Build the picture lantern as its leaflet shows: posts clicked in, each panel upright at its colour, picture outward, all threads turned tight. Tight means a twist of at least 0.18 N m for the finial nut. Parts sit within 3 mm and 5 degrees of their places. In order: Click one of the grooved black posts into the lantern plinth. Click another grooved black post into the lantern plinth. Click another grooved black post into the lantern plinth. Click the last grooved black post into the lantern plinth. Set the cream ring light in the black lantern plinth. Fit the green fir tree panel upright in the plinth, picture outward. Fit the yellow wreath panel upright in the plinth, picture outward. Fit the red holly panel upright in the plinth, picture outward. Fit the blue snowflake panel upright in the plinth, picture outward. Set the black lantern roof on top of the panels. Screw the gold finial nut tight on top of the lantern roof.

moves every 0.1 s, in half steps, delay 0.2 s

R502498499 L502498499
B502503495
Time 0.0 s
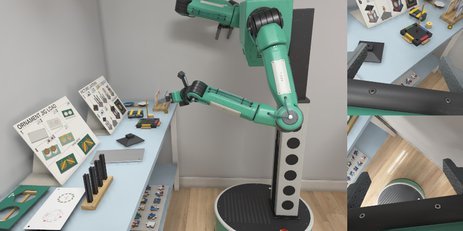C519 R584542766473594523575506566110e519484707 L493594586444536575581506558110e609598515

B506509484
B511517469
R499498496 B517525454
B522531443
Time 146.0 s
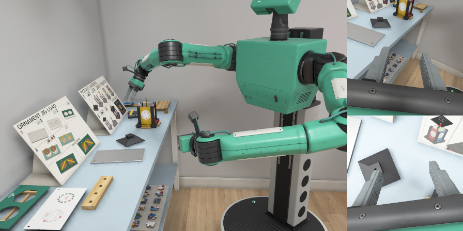C519 R434609628452584475453500588070e500535562 L508598487473520594596500528047e616572428

R511552413498476501500e525530467
R509560434500484500500e522536470
R508564458500494500500e513538481
R504558480
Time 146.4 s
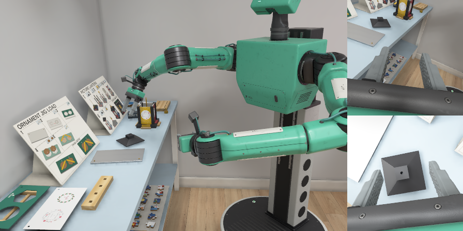C519 R436621609457584467438500579070e506542554 L508598487473520594596500528047e616572428

R503546495
R501530502
R501518504
R501506502
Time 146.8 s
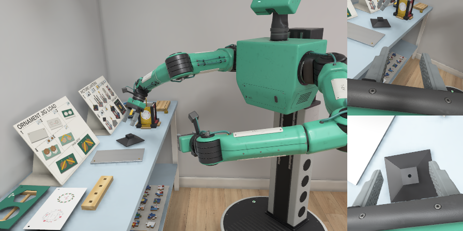C519 R436632606457584466438500578070e506548553 L508598487473520594596500528047e616573428

hold
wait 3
R501500504
hold
hold
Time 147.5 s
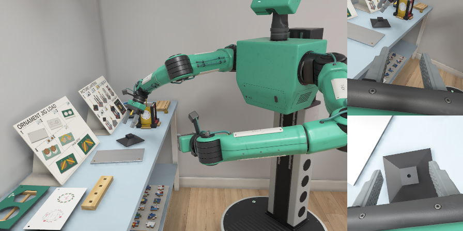C519 R436633606457584466438500578070e506549553 L508598487473520594596500528047e616573428

hold
R501516504500500500491
R501536504500500500482
R501548504
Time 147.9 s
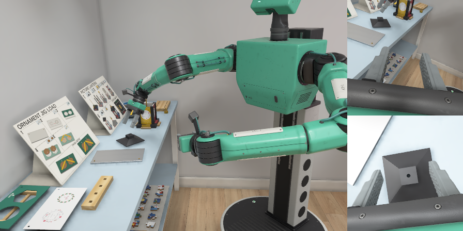C519 R436634606457584466438500578061e506550554 L509598487473520594596500528047e616573428

R501548502
R503542501e491526511
R503534501
R501522502
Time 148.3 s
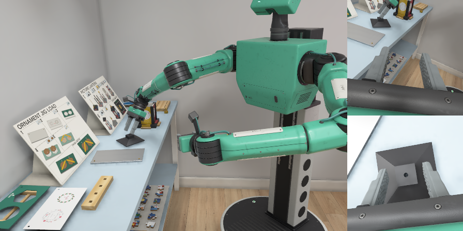C519 R436645607458584466438500578052e504557555 L508598487473520594596500528047e616572428

R501514502500498500497
R503506501500498500497
R503500501
hold
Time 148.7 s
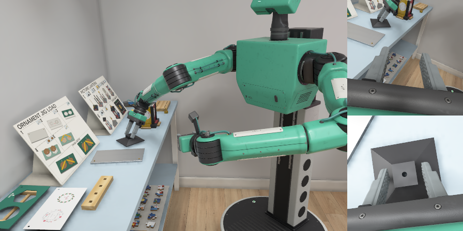C519 R436649607458584466437500578049e504559556 L508598487473520594596500528047e616572428

R501498502500500500460
R501498502500500500460
R501498502500500500466
hold
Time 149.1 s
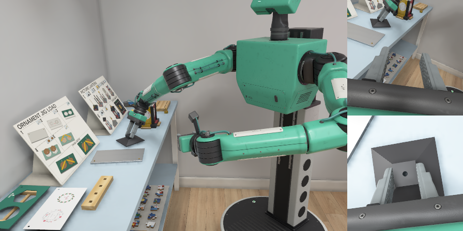C519 R436649607458584466437500578033e504559556 L509598487473520594596500528047e616572428

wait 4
R501476502
R500450506
R495428518
R489416533498504501500e489448512
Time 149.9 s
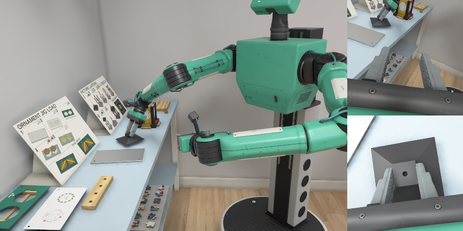C519 R436645607458584466437500578033e504558556 L508598487473520594596500528047e616572428

R485410545498512501500e486442517
R483408553500522500500e489446518
R482410558500528500500e497448509
R487414559500532500500e499450511
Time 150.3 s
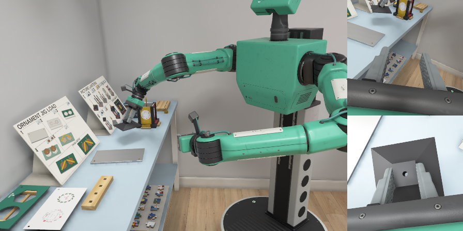C519 R433627615455584468443500582033e502547557 L508598487473520594596500528047e616573428

R490414562500534500500e498454513
R497414564500532500500e500454513
R508416567501532502500e504454511
R521420567501534502500e507458508
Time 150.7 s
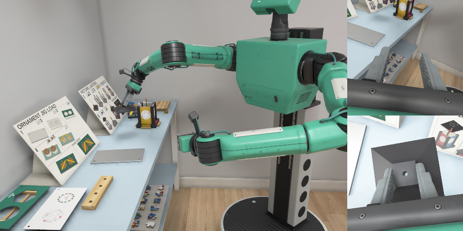C519 R430606629449584482467500594033e501533561 L508598487473520594596500528047e616572428

R539430565500534500500e509464503
R557444562500534500500e513472496
R573470555500532500500e515484489
R580496542500530500500e514496485
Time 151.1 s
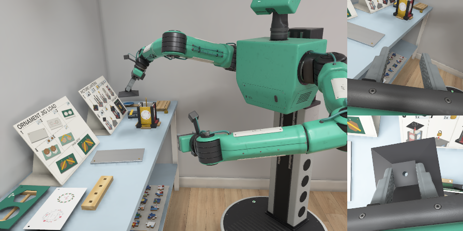C519 R436592642445584494489500599033e503525563 L508598487473520594596500528047e616572428

R569526527500524500500e509516482
R548548514500516500500e501534483
R525554507e495534489
R508544504502502499500e493526498
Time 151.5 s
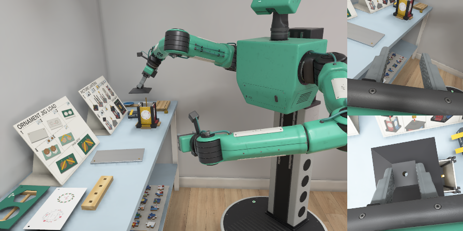C519 R451593650445583505510500600033e505524561 L509598487473520594596500528047e616572428

R501532502e495522497
R500518500
R503506501
hold
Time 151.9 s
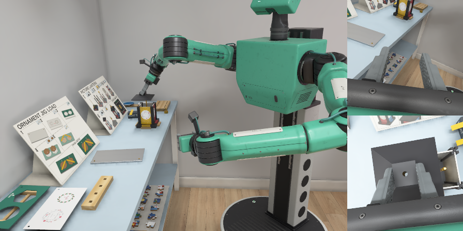C519 R453602650446584507512499599033e504530560 L508598487473520594596500528047e616572428

hold
hold
R504498520
R506498538
R505500549
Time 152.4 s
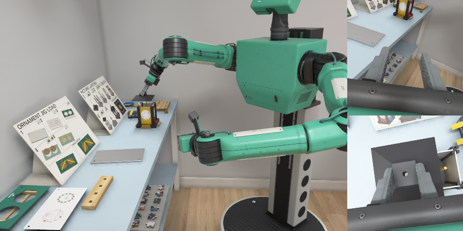C519 R453603651446584507512499599033e502531561 L508598487473520594596500528047e616572428

R505500551
R507500550
R508500548
R505502536499500498500
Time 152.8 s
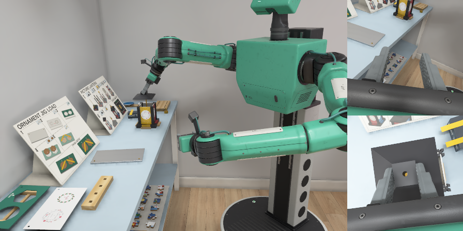C519 R454603660446584507512499599033e497531568 L508598487473520594596500528047e616572428

R503506524
R504508511e494504508
R503506503e499502498
R502506499e501506496
